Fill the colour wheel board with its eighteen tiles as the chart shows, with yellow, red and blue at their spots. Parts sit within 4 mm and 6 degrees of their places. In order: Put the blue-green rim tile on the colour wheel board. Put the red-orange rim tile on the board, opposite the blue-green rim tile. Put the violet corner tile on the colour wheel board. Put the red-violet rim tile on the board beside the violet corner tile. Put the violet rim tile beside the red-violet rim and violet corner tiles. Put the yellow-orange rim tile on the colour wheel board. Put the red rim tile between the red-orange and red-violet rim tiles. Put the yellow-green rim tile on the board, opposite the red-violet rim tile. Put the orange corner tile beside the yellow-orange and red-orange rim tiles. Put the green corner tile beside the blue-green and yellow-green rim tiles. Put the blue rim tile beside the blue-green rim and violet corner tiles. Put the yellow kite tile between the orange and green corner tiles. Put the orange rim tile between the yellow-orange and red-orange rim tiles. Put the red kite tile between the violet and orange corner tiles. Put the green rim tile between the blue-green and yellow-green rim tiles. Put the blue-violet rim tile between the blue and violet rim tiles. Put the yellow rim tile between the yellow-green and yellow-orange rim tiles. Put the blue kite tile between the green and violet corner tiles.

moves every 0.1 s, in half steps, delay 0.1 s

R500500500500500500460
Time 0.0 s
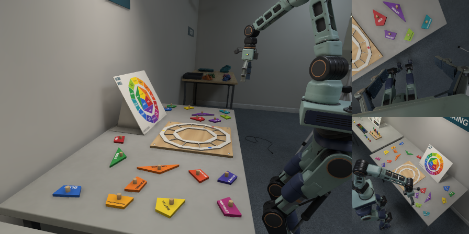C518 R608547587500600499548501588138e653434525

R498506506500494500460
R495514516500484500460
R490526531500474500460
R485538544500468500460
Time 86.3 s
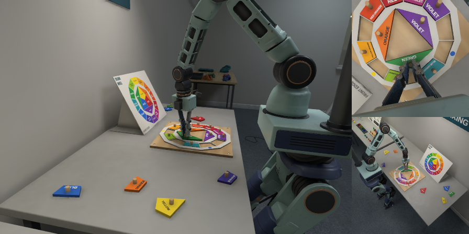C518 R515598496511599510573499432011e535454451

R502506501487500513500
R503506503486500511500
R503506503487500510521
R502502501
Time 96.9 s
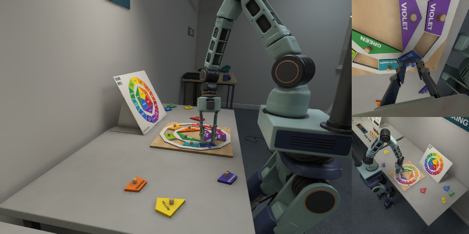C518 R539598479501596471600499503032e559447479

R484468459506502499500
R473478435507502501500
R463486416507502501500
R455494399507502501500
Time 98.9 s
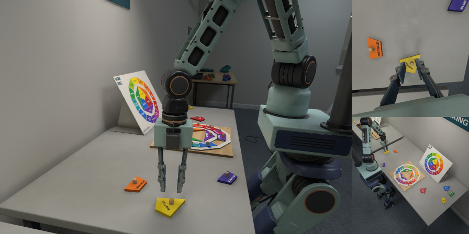C518 R498595384500600500600500495032e547453399

R498500496500500500500
R500500500
R502500501
R503502500
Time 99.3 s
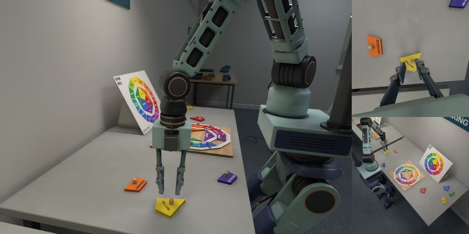C518 R498595383500600500600500494032e547454398

R504506495
R507512495
R507520495
R505526497
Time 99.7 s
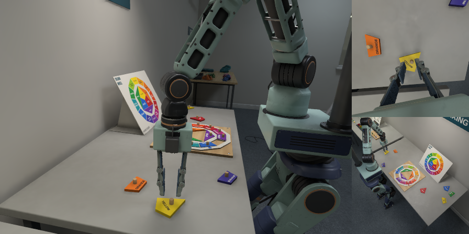C518 R499596382500600500600500494032e547454398

R503528497
R501522498500500500468
R500512500
hold
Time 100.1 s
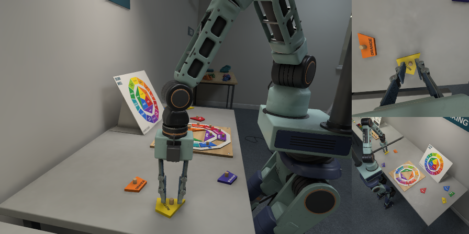C518 R499602382500600500600500495031e544457396

hold
hold
hold
R500494500
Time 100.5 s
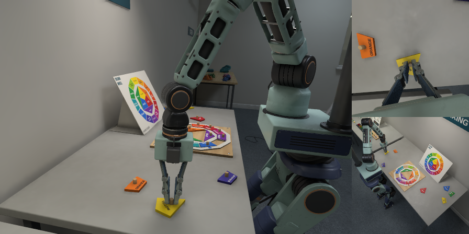C518 R499602382500600500600500495012e544458396

R502468501e514478514
R501440506500498500500e528462525
R502434523500482500500
R506440543500464500500
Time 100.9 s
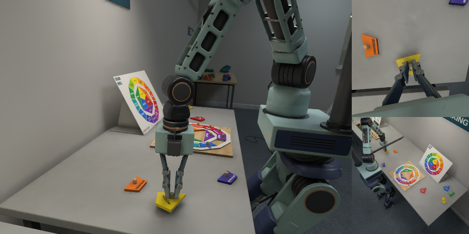C518 R500596382500600500600500495012e547453399

R509460572499450502500
R511476594499442502500
R515490612499440502500
R516496621500440500500
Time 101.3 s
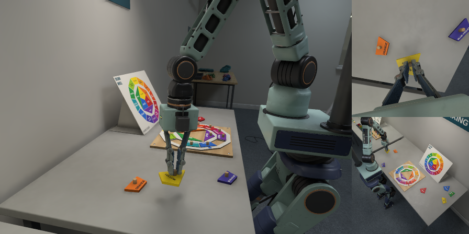C518 R501586397498600499596502530012e551444412

R516500626500438500500
R518500628498438499500
R516500626498438499500
R516500626498438499500
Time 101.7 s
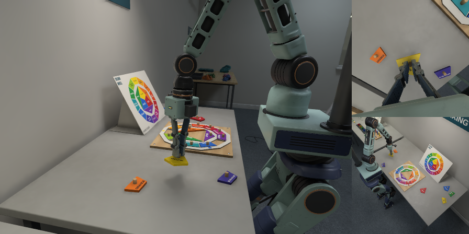C518 R505586423499600496573503569012e551440432

R516500629500438500500
R516500626500440500500
R518500628498438499500
R516500626498438499500
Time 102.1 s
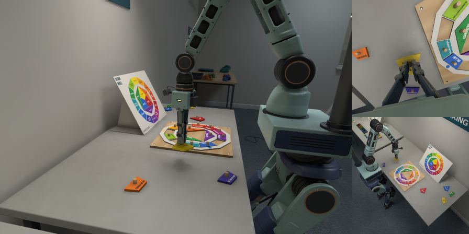C518 R509586450501600495534505594012e553440450

R515500628498438499500
R518502628500438497500
R517508625500440497500
R514514622501440498500
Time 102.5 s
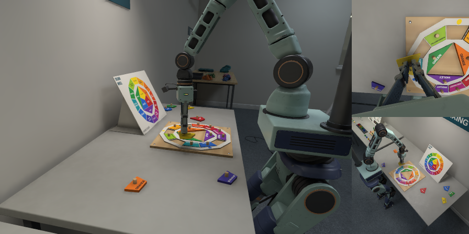C518 R512586478505600493488507599012e556443468

R514516617501438498500
R514514604500438497500e514532565
R510512586501446498500
R507512568501456498500
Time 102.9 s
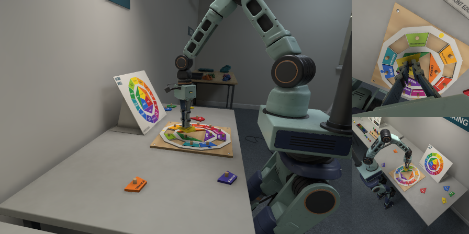C518 R515589500508600495451509587012e559450483

R504508542501470498500
R503506525503484500500
R501502511
R500500503
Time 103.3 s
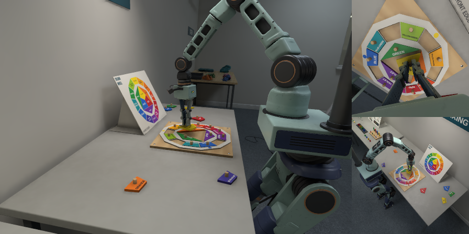C518 R517591513510599498428509569012e560454489

R500500500500500500500
hold
R498502499
R497512497
R494524495499500502500
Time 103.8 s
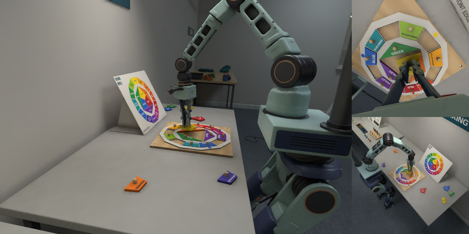C518 R516592514510599498427509568012e560454489

R495528496
R498524499
R500516500
R497510500
